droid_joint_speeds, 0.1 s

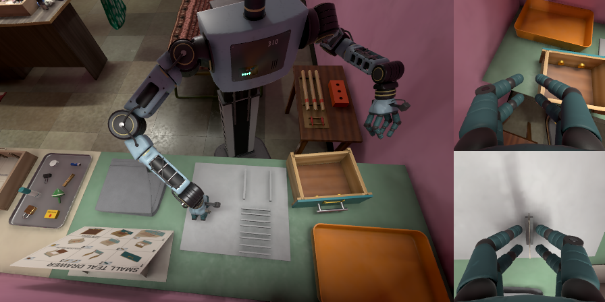R joints 52 64 -88 92 70 -59 57, 418 -351 54, 1 0 -100, 92 -40 1, 20, tips 18 -18 131, 19 18 131, -19 18 131, -19 -19 131. L joints -36 40 36 133 52 -67 92, 409 399 261, 64 -6 -76, -9 -100 0, 17, tips 19 17 131, 19 -17 131, -19 -17 131, -19 17 131. Torso joints 821. Base. Camera 652 -253 947, -47 9 -88, 30 95 -6

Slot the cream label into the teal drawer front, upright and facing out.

[0.00, 0.00, 0.00, 0.00, 0.00, 0.00, 0.00, 0.92, 0.000, 0.000, 0.000, 0.000, -0.014, 0.000, 0.000, -0.012, 0.000, 0.000, 0.015, -0.002, 0.00, 0.00, 0.00, 0.00, 0.00, 0.00, 0.00, 0.85, 0.000, 0.000, 0.000, 0.000, 0.000, 0.000, 0.000, 0.000, 0.000, 0.000, 0.000, 0.000, 0.000, 0.000, 0.000, 0.00]
